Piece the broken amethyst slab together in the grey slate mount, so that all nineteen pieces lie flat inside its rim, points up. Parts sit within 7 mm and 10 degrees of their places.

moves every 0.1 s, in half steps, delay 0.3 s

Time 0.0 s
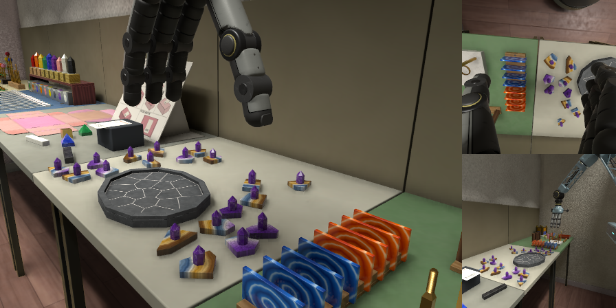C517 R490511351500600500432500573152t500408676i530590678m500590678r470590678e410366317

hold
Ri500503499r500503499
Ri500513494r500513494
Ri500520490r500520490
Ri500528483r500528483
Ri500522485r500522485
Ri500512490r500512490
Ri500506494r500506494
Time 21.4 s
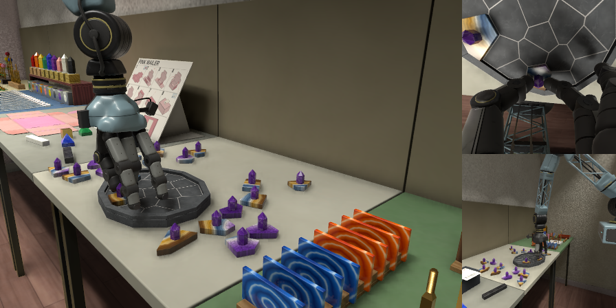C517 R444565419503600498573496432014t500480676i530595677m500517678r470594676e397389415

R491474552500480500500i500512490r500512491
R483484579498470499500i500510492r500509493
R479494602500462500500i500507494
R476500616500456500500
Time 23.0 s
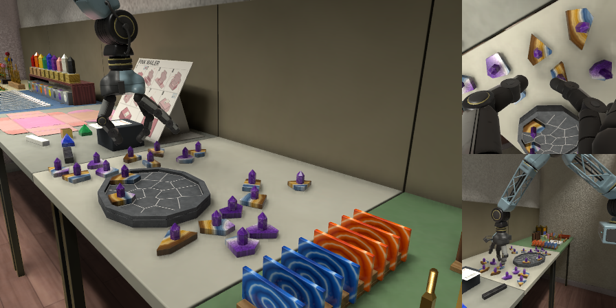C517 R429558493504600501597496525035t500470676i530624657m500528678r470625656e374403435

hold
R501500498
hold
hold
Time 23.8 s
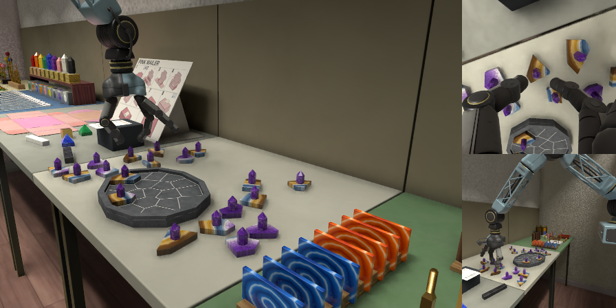C517 R427561500504600502594496534035t500470676i530624657m500528678r470625657e375407437

R500530500500502500500t500505500m500496500
R498526499500502500500t500505500m500496500
R501518498t500505500m500496500
R500508500t500505500m500496500
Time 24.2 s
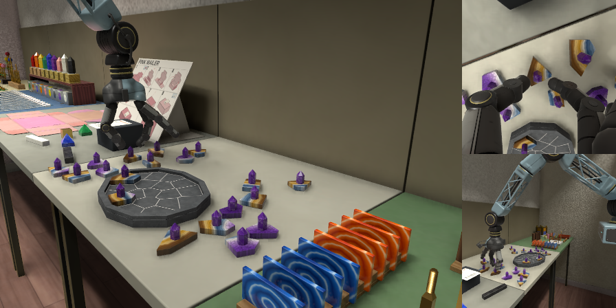C517 R427565500504600501594496532027t500474676i530624657m500525678r470625657e375410438

R500502500t500505500m500496500
Rt500505500m500496500
Rt500505500m500496500
Rt500499500m500499500
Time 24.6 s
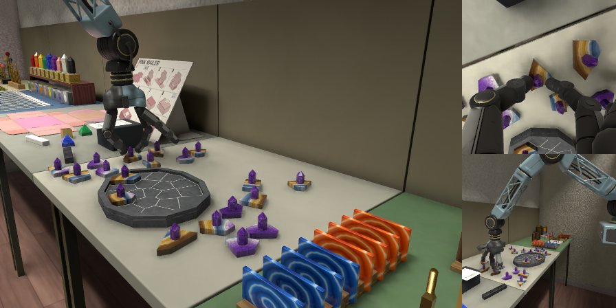C517 R427568500504600501595496532019t500479676i530624657m500521678r470625657e376413440

R501498498t500504498i500498502m500493497r500498502
R501490498t500509496i500494505m500485494r500493506
R503478495500504500500t500514494i500493506m500479491e489486494
R506460485500514500500i500492506r500493506e484472487
R510448472500526500500t500514495i500492506r500492506e482462482
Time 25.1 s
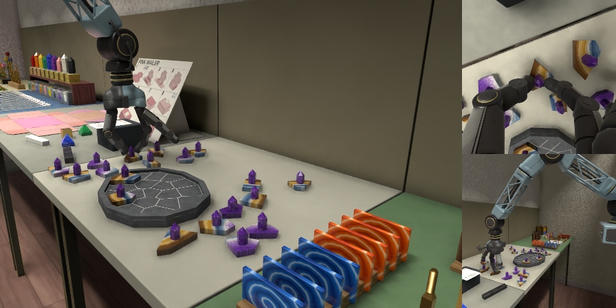C517 R427568500504600502595496532013t500482676i530624657m500518678r470625657e376413440

R517456455500540500500i500492506r500492506
R526470437500554500500t500513495i500492505r500492506
R530488425500566500500i500492505r500492505
R532494417500574500500i500492505
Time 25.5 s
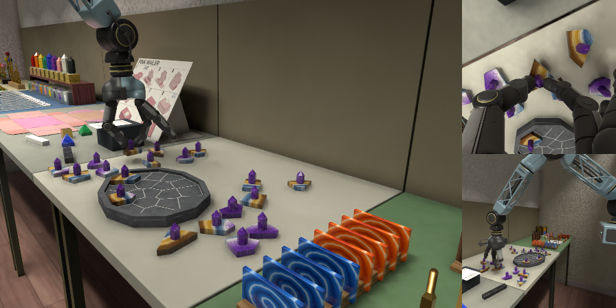C517 R428563498504600501597496525010t500483675i530616664m500516677r470618663e373407437

R534500414497578501500i500492505r500497502
R534500414497578501500i500492504r500495503
R533500416498576499500i500493503
R533498420500572500500i500495502r500498501
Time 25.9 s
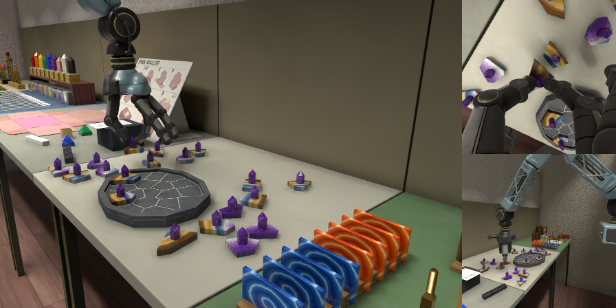C517 R434557482504600500597496476010t500483675i530606671m500516677r470606671e372402434

R526500432500560500500i500496502r500499500
R521506448498546499500e500508504
R513512466498528499500r500498501e497514510
R507514483498514499500r500496502e502514510
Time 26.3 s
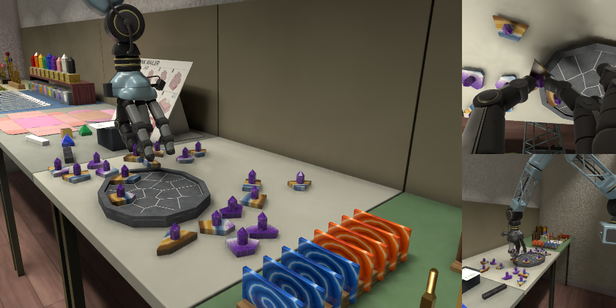C517 R441557464502600498569497427010t500483675i530597675m500516677r470602674e372400433

R504510493498506499500
R499504497
R498500499
Rr500498501
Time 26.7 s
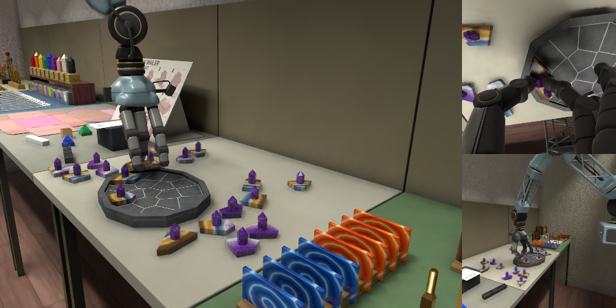C517 R444559456502600497550496413010t500483675i530594676m500516677r470601674e373402434

hold
R499502502
R498506504502498501500
R499510502
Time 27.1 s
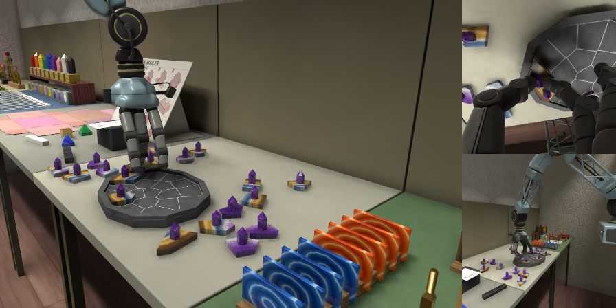C517 R444560456502600496548496412010t500483675i530594676m500516677r470598675e373402434

R503512499
R500512500
R500510500
R500508500
